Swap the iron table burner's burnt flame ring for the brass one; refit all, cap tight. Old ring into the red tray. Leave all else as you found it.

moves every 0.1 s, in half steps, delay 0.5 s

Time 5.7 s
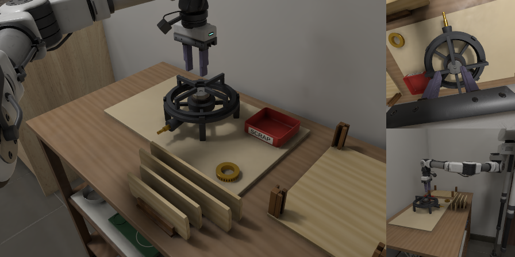C536 R494600453500600499429501571044e420548403

R488514490
R479532484e471510495
R481554487502500500500
R493562495
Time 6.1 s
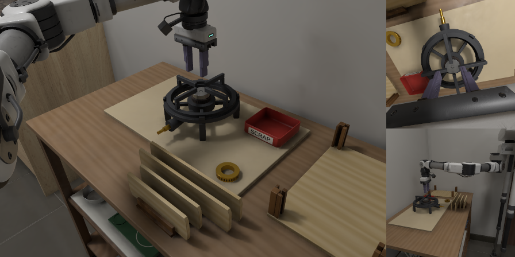C536 R495600454500600499429501571044e421548403

R500558498
R500542500
R500522500
hold
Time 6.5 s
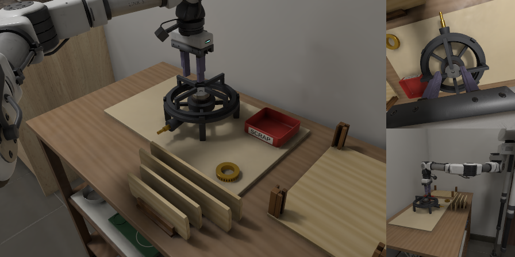C536 R492606451500600500429500571044e416551403

hold
R500498500500500500460
R500498500500500500460
R500500500500500500460
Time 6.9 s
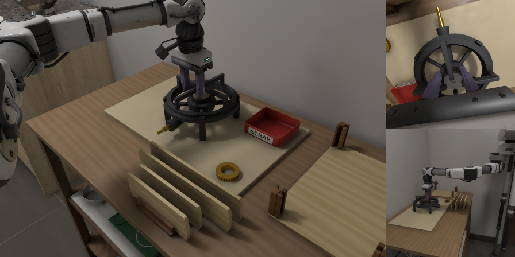C536 R491616451500600500429500571044e416556402

R500500500
R500500500500500500460
hold
hold
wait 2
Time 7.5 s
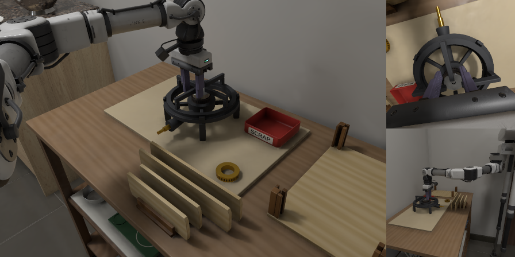C536 R491616451500600500429500571026e416556402

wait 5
R498474500
R492450503e498470502
R468438512e482462499
R437442522502500500500
R412464530
R403482536
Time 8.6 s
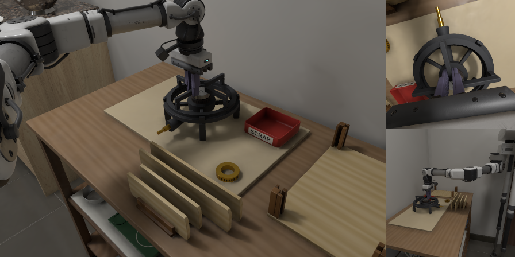C536 R491616451500600500429500571010e416556402

R395494535e437496479
R395494535e441494478
R395492535e447494477
R399490535e453496478
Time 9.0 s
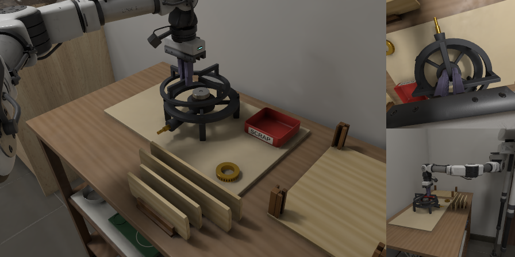C536 R483605454499600499430500571010e409550401

R397496535e458500479
R400508532e464506482
R417536527e473522485
R442564518e481536487
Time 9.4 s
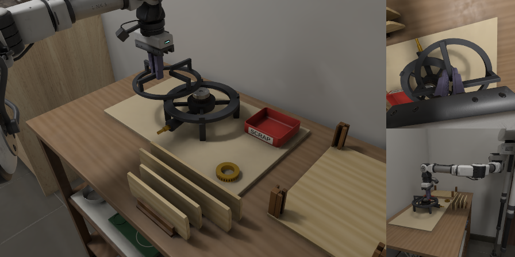C536 R461605461499600499430500571010e398550397

R471586509e492546491
R491590504e501546496
R502576500e504536497
R504560497e504526499
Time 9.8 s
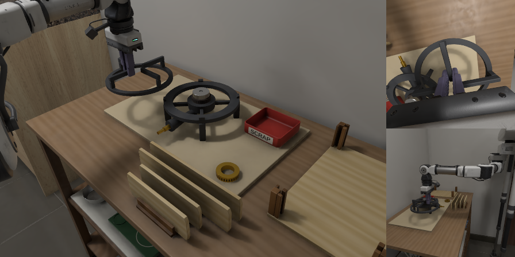C536 R440607468499600499430500571010e391552393

R502540498e502522498
R502526500e502516498
R502508500e500508500
Re500502500
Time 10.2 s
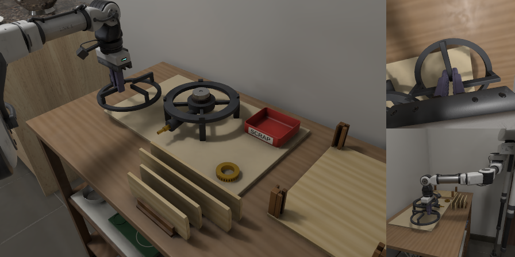C536 R434625470499600499429500571010e391561392

hold
hold
R500506498500500500520
hold
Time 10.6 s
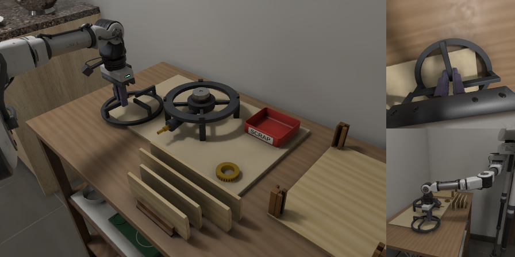C536 R434634470500600500429500571010e392564392

hold
R502504498
R500500500
R500488500
R500470500
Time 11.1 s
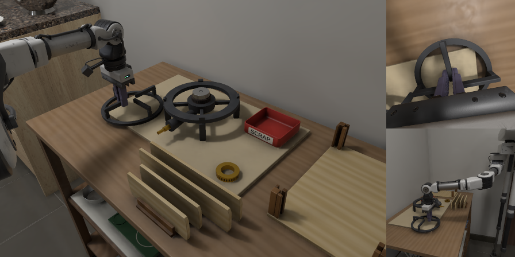C536 R434634470500600500429500571010e392564392

R500450500500506500536
R500430500500532500500e492456503
R504418499500564500500
R522416496500586500500
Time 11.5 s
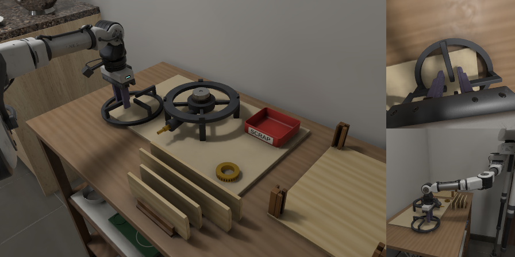C536 R434633470500600500429500571030e391564392

R543426492498594500500
R569452486498596500500e525474514
R584478483500596500500e531482517
R592494481500598498500e540492521
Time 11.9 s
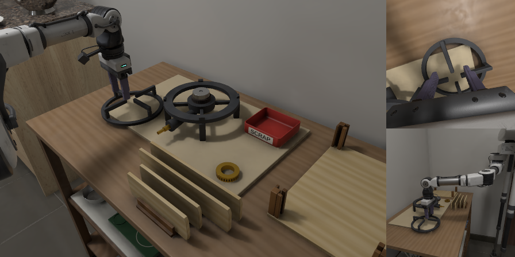C536 R435620470500600500447499585066e390557392

R594500481500598500500e544500520
R592500479500596500500e546502520
R594500479500596500500e550502519
R592500479500596500500e555496521
